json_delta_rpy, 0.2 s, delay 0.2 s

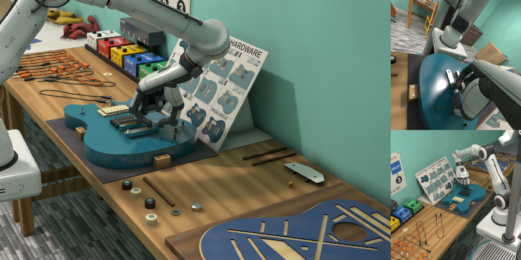R 497 -124 862, -4 2 -100, -80 60 5, 5, tips 18 48 154, 28 84 157, 9 64 89, -14 61 79, -31 60 72. Base. Camera -66 -1515 1520, 40 82 -41, 90 -43 2

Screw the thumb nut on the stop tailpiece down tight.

{"arm": {"position": {"x": -0.3, "y": -1.3, "z": 0.2}, "rotation": {"roll": 0.0, "pitch": 0.1, "yaw": 0.5}, "grip": 0.00}}
